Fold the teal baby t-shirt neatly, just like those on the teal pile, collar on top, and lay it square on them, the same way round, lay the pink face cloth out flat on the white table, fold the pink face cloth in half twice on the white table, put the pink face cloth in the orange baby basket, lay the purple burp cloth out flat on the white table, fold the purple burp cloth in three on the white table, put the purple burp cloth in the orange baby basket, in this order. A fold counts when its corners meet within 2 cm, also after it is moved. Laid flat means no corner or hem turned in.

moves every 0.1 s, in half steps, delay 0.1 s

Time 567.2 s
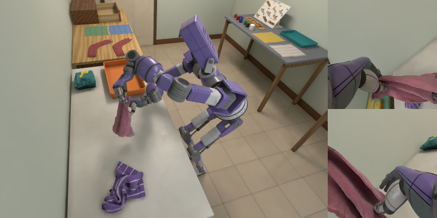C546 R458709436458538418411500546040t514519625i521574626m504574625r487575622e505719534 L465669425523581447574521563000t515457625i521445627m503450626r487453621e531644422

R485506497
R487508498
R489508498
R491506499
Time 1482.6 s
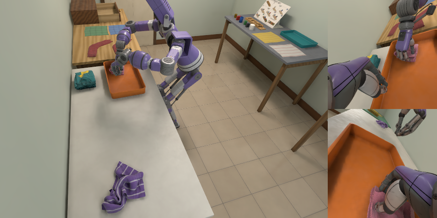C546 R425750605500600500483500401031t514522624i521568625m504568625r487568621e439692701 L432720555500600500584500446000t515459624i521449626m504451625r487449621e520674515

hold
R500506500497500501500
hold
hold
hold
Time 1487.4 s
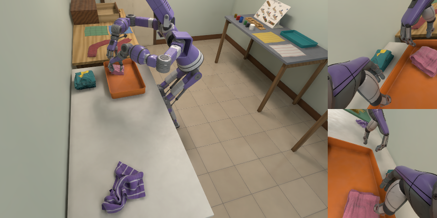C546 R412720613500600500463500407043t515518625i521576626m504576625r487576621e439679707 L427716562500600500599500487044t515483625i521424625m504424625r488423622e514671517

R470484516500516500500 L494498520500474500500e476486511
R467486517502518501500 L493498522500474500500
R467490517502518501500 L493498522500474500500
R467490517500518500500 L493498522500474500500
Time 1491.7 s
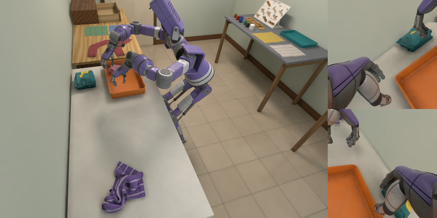C546 R412715569500600500437500422043t515518625i521576626m504576625r487576621e455676658 L439715520500600500596500528044t515483625i521424625m504424625r488423622e515667473

B500538499
B500539499
B500540500
B500540500
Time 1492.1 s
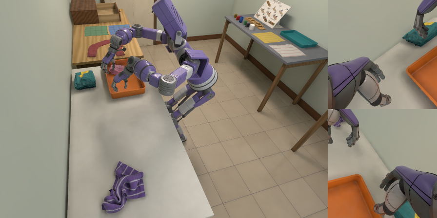C546 R416715554500600500437500422043t515518625i521576626m504576625r487576621e460676644 L444715505500600500596500527044t515483625i521424625m504424625r488423622e519667458

B501540500
B501540499
B500541499
B500542499
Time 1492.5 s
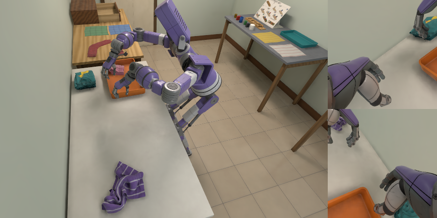C546 R421715538500600500437500422043t515518625i521576626m504576625r487576621e464676627 L448715489500600500596500527044t515483625i521424625m504424625r488423622e524667442

B500542500
B500543500
B500543499
B500544499
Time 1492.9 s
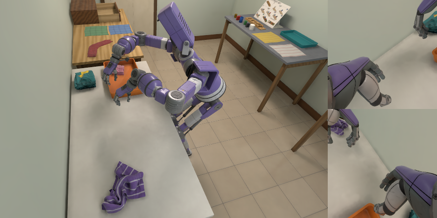C546 R426715521500600500437500422043t515518625i521576626m504576625r487576621e469676611 L453715472500600500596500527044t515483625i521424625m504424625r488423622e529667425

B500544499
B500543500
B501543500
B501543500
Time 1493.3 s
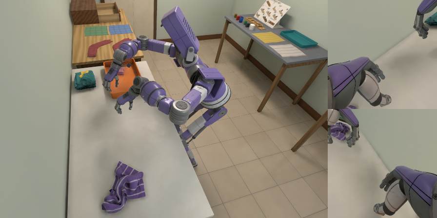C546 R431715504500600500437500422043t515518625i521576626m504576625r487576621e475676594 L458715454500600500596500527044t515483625i521424625m504424625r488423622e533667408

B500544499
B500543499
B500542499
B500542500
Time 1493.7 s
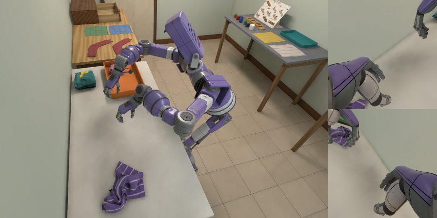C546 R436715487500600500437500422043t515518625i521576626m504576625r487576621e480676576 L463715437500600500596500527044t515483625i521424625m504424625r488423622e538667390

B500542500
B500542500
B500541499
B500540499
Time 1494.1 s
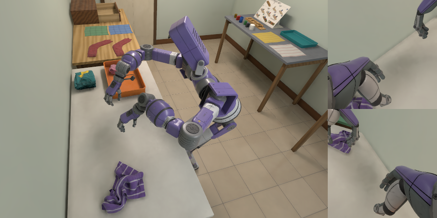C546 R441715470500600500437500422043t515518625i521576626m504576625r487576621e485676559 L467715420500600500596500527044t515483625i521424625m504424625r488423622e543667373

B501540499
B501540500
B500539500
B500539499
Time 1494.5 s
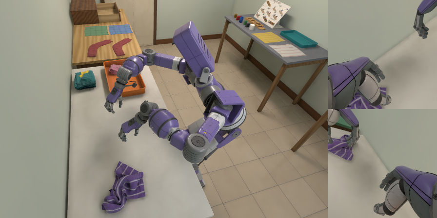C546 R445715454500600500437500423043t515518625i521576626m504576625r487576621e489676544 L471715405500600500596500527044t515483625i521424625m504424625r488423622e547667358

B500537499
B500537499
B500536500
B500535500
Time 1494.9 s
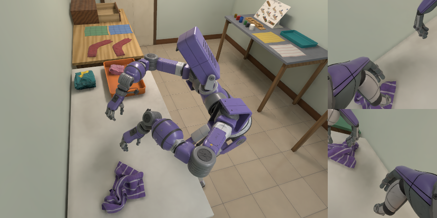C546 R449715440500600500436500423043t515518625i521576626m504576625r487576621e493676529 L476715390500600500596500526044t515483625i521424625m504424625r488423622e551667342

B500534500
B500532499
B500531499
B500530500
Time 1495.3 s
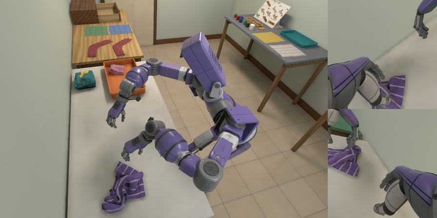C546 R453715426500600500436500423043t515518625i521576626m504576625r487576621e497676515 L479715377500600500597500526044t515483625i521424625m504424625r488423622e555667329

B500529500
B500529500
B500528499
B500526500
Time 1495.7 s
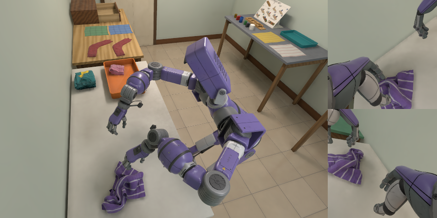C546 R456715415500600500436500423043t515518625i521576626m504576625r487576621e501676503 L483715365500600500597500526044t515483625i521424625m504424625r488423622e558667317

B501524500
B501522500
B500522499
B500521499
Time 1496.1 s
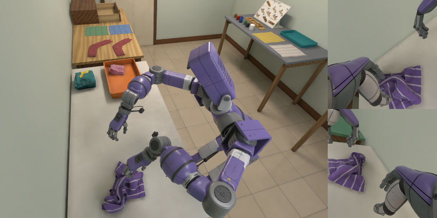C546 R458715405500600500436500423043t515518625i521576626m504576625r487576621e503676493 L485715356500600500597500526044t515483625i521424625m504424625r488423622e560667307

B500520500
B500518500
B500516500
B500515500
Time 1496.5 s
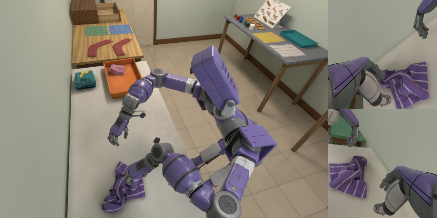C546 R461715398500600500436500423043t515518625i521576626m504576625r487576621e506676485 L487715348500600500597500526044t515483625i521424625m504424625r488423622e563667299

B500513500
B500512500
B500510500
B500508500
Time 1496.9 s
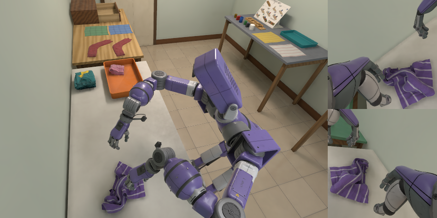C546 R462715392500600500436500423043t515518625i521576626m504576625r487576621e507676480 L489715343500600500597500526044t515483625i521424625m504424625r488423622e564667294

B500507500
B500505500
B500504500
hold
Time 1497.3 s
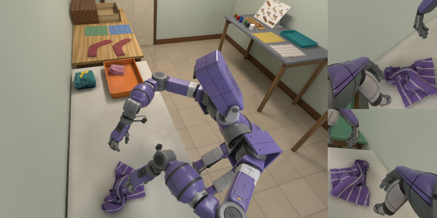C546 R463715390500600500436500423043t515518625i521576626m504576625r487576621e508676477 L489715340500600500597500526044t515483625i521424625m504424625r488423622e565667291

hold
hold
R498508496500498500500t500502500i500498500m500498500r500499500 L499508502t500499500i500501500m500501500r500501500
R495516490500494500500t501505500m500499500r500498500 L498516503
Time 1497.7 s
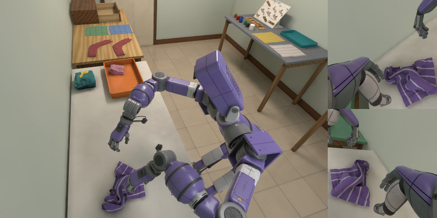C546 R463715390500600500436500423043t515518625i521576626m504576625r487576621e508676477 L489715340500600500597500526044t515483625i521424625m504424625r488423622e565667290

R492530483500490500500t501509499i500495500m500498500 L497528508500498500500
R490538479500488500500t500500499i500499500 L495538511
R488548478500488500500t500497500 L495548511500498500500
R488554475500488500500i500502500 L493554510
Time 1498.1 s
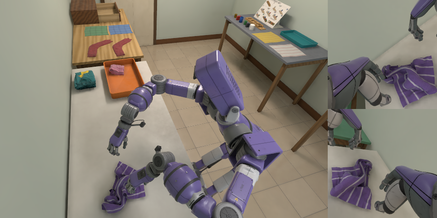C546 R461721386500600500442500419035t515523624i521573626m504574625r487575621e507679474 L489721342500600500596500527042t515482625i521425625m504425625r488424622e563670291

R488556478500488500500 L493556510500498500500
R490558479500490500500 L493558510e487522508
R491556485500492500500 L495558508e486520510
R494558487500494500500e499524483 L496558507
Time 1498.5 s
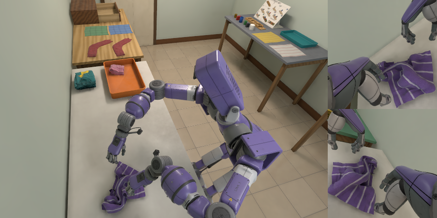C546 R459733381500600500449500414039t515519624i521574626m504574625r487575621e506685468 L487733344500600500596500528042t515482625i521425625m504425625r488424622e560675293

R495558492e500524488 L497558505
R497556493499498502500e502524489 L495558504
R499556497e503528492 L498556503
R498546499e503520495 L496544502
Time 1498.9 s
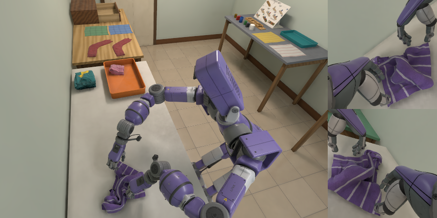C546 R458745380500600500451500413039t515519624i521574626m504574625r487575621e506690465 L486745345500600500596500528042t515482625i521425625m504425625r488424622e558681294

R500536500 L497536501
R500524500 L497524501
R500514500 L500514500
hold
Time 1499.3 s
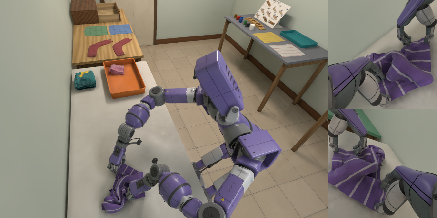C546 R458752380500600500451500413039t515519624i521574626m504574625r487575621e507694464 L486752345500600500596500528042t515482625i521425625m504425625r488424622e557685296

R500500500
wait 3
R500500500
R500502500 L500502500
R500504500 L500506500
R500504500 L500508500
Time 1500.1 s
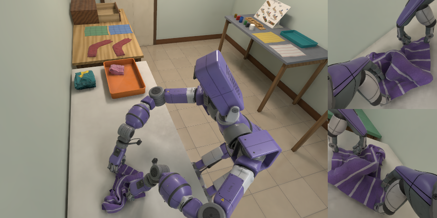C546 R458753380500600500451500413039t515519624i521574626m504574625r487575621e507694464 L486753345500600500596500528042t515482625i521425625m504425625r488424622e558685296

L500508500
R500502500 L500506500
R500504500 L500506500
R500504500 L500506500
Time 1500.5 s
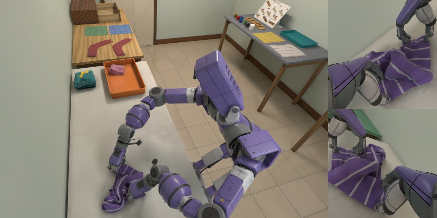C546 R458753380500600500451500413039t515519624i521574626m504574625r487575621e507694464 L486754345500600500596500528042t515482625i521425625m504425625r488424622e557686296

L500508500t500499499
hold
Lm500499500
Lt501498500
hold
Rt500505500i500494500m500495500r500495500 Lt501495500i500504500m500504500r500505500
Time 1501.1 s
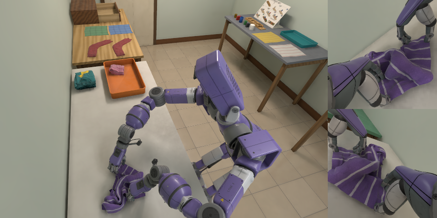C546 R458754380500600500451500413039t515519624i521574626m504574625r487575621e507695464 L486754345500600500596500528042t515482624i521425625m504425625r488424622e557686296

hold
Rt500505500i500494500m500495500 Lt500495500i500505500r500506500
Rt500504500i500494500m500495500r500496500 Lt500496500i500505500m500504500r500506500
Rt500504500i500494500m500495500r500496500 Lt500496500i500505500m500504500r500506500
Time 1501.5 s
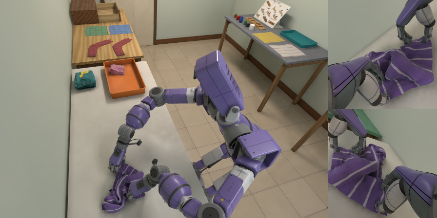C546 R458754380500600500451500413029t515524624i521568626m504569625r487570621e507695464 L486754345500600500596500528036t515480624i521429625m504429625r488430622e557686296

Rt500504500i500494500m500495500r500496500 L500506500t500496500i500505500m500504500r500506500
Rt500504500i500494500m500495500r500496500 Lt500495500i500505500m500504500r500506500
Rt500504500i500494500m500495500r500496500 Li500505500m500504500r500506500
Rt500504500i500494500m500495500r500496500 Lt501495500i500505500m500504501r500506500
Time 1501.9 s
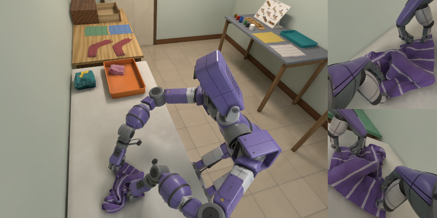C546 R458754380500600500451500413017t516529624i521560626m504562625r487565621e507695464 L486754345500600500596500528028t514477624i521434626m504434625r488438622e557686296

Rt499504500i500493500m500495500r500496500 Lt501494500i500506500m500504501r500506500
Rt499505500i500493500m500495500r500496500 Li500506500m500505500r500506500
Rt500505500i500493499m500495500r500495500 Lt500494500i500506500m500506500r500506500
Rt500505500i500493498m500495500r500495500 Lt500494500i500506500m500505500r500506499
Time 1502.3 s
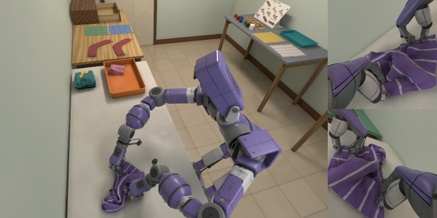C546 R458754380500600500451500413005t515534624i521553626m504556625r487560621e507695464 L486754345500600500596500528018t515473625i521440626m504439625r488445622e557686296

R500502500t500505500m500495500r500495500 Lt500493500i500507500m500505500r500506499
R500504500t500505500m500495500r500495500 L501506498t500492500i500507500m500505500r500505500
R498506499t500506500m500495500r500495500 Lt500492499i500507499m500506500
Rt500507500m500496500r500495500 Lt500496499i500508498m500506500
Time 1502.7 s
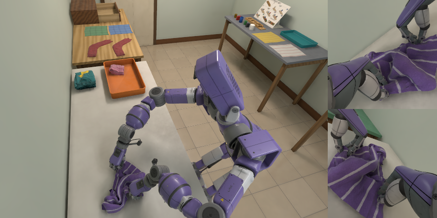C546 R458754380500600500451500413000t515538625i521549625m504550626r487553621e507695464 L486754345500600500596500528009t515470626i521446627m504445626r488452622e557686296

Rt500508499r500495500 Li499506498m500507499
R500504500i499500500 Lt500493499m500502499
Rt502516493i499492497m500495497 Lt502479494i498510496m501504497
R500506500t503528487i498484493m501492495 Lt504466488i498516493m501507496
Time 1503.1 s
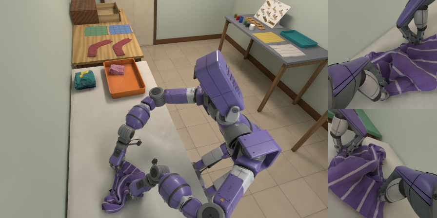C546 R458754380500600500451500413000t514541626i521551626m504548626r487548622e507695464 L486754345500600500596500528008t514472626i521449626m504449626r488453622e557686296

Rt505535481i497478490m501489494 Lt506458482i498521490m501510495
hold
Rt505531483
R500504500t505531483 Lt506463482i497519490m501509495
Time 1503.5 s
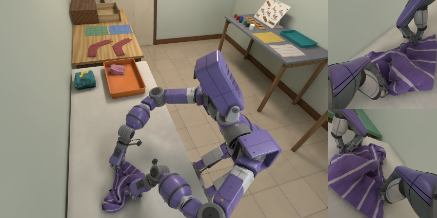C546 R458754380500600500451500413000t515546624i522550626m505546625r487548622e507695464 L486754345500600500596500528000t513465625i521452625m504450625r488453622e557686296

L501506498m501510495
R500506500
L500508500
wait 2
R500496500t505531484i496480491m500491495
R500492500t503518491i498490495m499500498r500507501
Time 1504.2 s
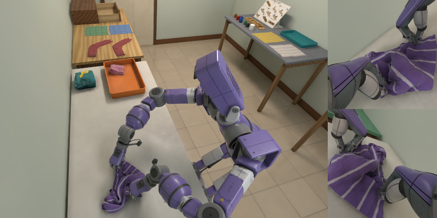C546 R458754379500600500451500413000t515546624i522550625m505546625r487548622e507695464 L486754345500600500596500528000t513465625i521452625m503451624r488453622e557686296

R500486500t501492500i499508500m499517501r499516501
R499482502t501478501i500525501m499523500r500524500
R497480501t500473502i499522500m499522501r500517500
R498480499501500498500t500478501i499517500m500513500r501509499
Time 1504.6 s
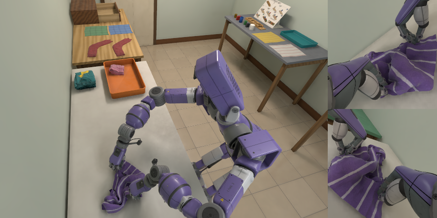C546 R458752380500600500451500413004t515540624i522558626m504559625r486562622e507694464 L486754345500600500596500528000t513465625i521452625m503451624r488453622e557686296

R501484503m500509500r501507500
R503488507m501505500
R503494509r500504500
R503496509
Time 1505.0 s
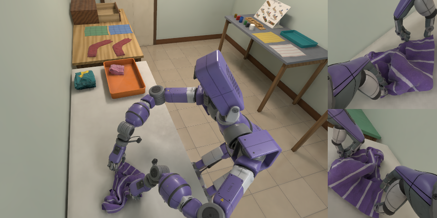C546 R458748381500600500451501413041t515518625i521575626m504575625r488575622e506692465 L486754345500600500596500528000t513465625i521452625m503451624r488453622e557686296

hold
hold
L501508498
hold
hold
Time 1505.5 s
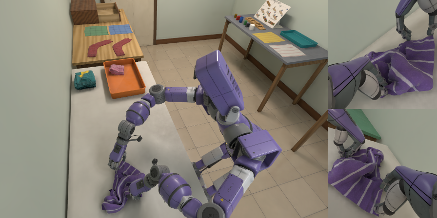C546 R459748382501600500451501413042t515518625i521575626m504575625r487576622e507692467 L486754345500600500596500528000t513465625i521452625m503451624r488453622e557686296

R498510499500498500500
R499518497
R501522498
R500520500499500502500
R497520501
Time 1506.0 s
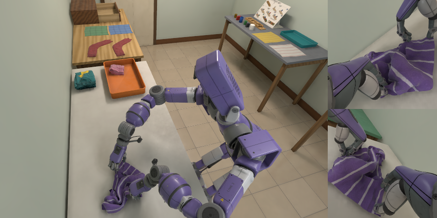C546 R459750381501600500452501412042t515518625i521575626m504575625r487576622e507694466 L486754345500600500596500528000t513465625i521452625m503451624r488453622e557686296

R498520499
R498514499
hold
hold
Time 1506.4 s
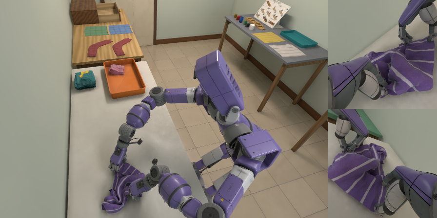C546 R459754381500600500452500412042t515518625i521575626m504575625r487576622e507696466 L486754345500600500596500528000t513465625i521452625m503451624r488453622e557686296

Ri500501499
hold
R500502500
R500504500
hold
R500506500
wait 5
Rt500505500i500496501m500495500r500495500
hold
Ri500496500m500495500r500495500
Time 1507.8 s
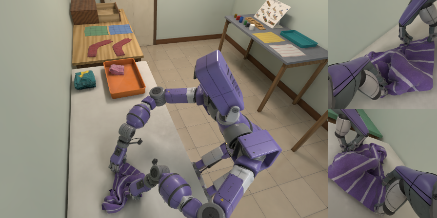C546 R459754381500600500452500413042t515518624i521575625m504575625r487575622e507696466 L486754345500600500596500528000t513465625i521452625m503451624r488453622e557686296

Rt500505500i500493500m500495500r500495500
Rt500505500m500495500r500495500
Ri500494500m500495500r500495500
R498504499t500506500i500493500m500495500r500495500
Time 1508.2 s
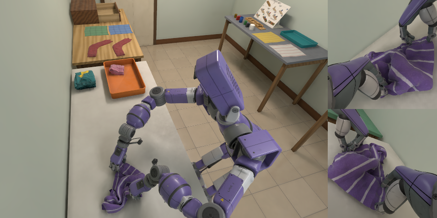C546 R459754381500600500452500413031t515522625i521569626m504568625r487568622e507696466 L486754345500600500596500528000t513465625i521452625m503451624r488453622e557686296

Rt500506500i500493500m500495500r500495500
Rt500507500i500494500m500495500r500495500
R500506500t500507500i500493500m500495500r500494500
Rt500507500i500493500m500495500r500494500
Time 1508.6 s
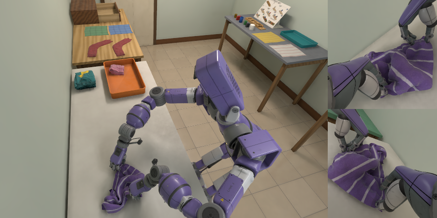C546 R458754381500600500452500413019t515527625i521561626m504562626r487562622e507696466 L486754345500600500596500528000t513465625i521452625m503451624r488453622e557686296

Rt500507499i500493499m500495499r500494500
Rt500507499i500492499m500494500r500494500
Rt500507499i500493499m500495500r500494500
Ri500494499m500495500r500494500
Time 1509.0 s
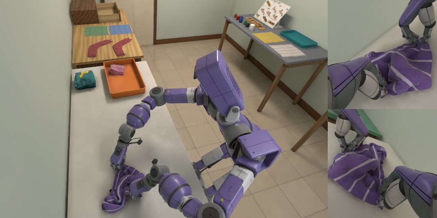C546 R459754381500600500452500413006t515533625i521554626m504556625r487555622e507696466 L486754345500600500596500528000t513465625i521452625m503451624r488453622e557686296

R500506500i500494498m500495499r500494500
Rt500502499i499497499m500495500
Rt501504499i499497499m500497500
Rt502517495i499491496m500498498
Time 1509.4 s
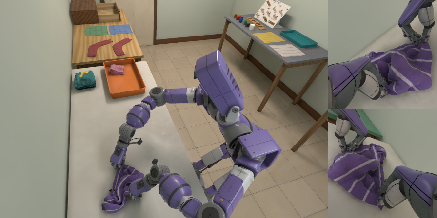C546 R459754381500600500452500413002t514534625i522551626m504550625r487547622e507696466 L486754345500600500596500528000t513465625i521452625m503451624r488453622e557686296

Rt503529489i498484493m500495496
Rt505538482i497479490m501492495
R500504500
hold
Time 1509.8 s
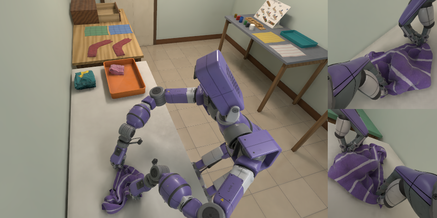C546 R459754381500600500452500413000t515536625i524548625m504549624r487547622e507696466 L486754345500600500596500528000t513465625i521452625m503451625r488453622e557686296

R500506500
Ri496480490m499491495
hold
hold
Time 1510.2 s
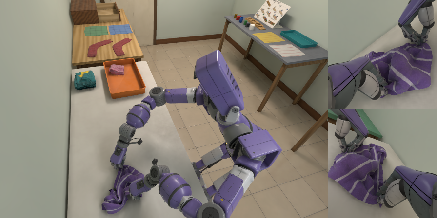C546 R459754381500600500452500413000t515537625i522548625m505550625r487547622e507696466 L486754345500600500596500528000t513465625i521452625m503451624r488453622e557686296

hold
R499496502500502500500 L501496498500498500500
R501484503500506500500 L499484497
R501470503497510501500t505536483 L497470498499500502500
R502460504496514502500 L497460498499500504500t506464483
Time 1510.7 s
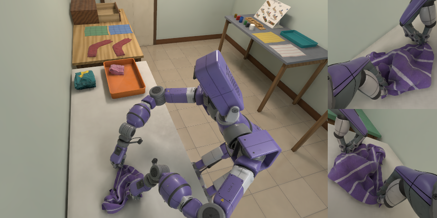C546 R459752382500600500449500414000t514537625i522548625m505549625r487547622e507695467 L486752345500600500596500529000t513464624i521452625m503451625r488453622e558686296

R504452505495516504500 L497452498498500506500
R505448508495518504500 L496446495498500506500
R505446508495518504500m500490495 L495444497498500506500e503470495
R505446508495518504500t505535482 L495444497498498506500e502468497
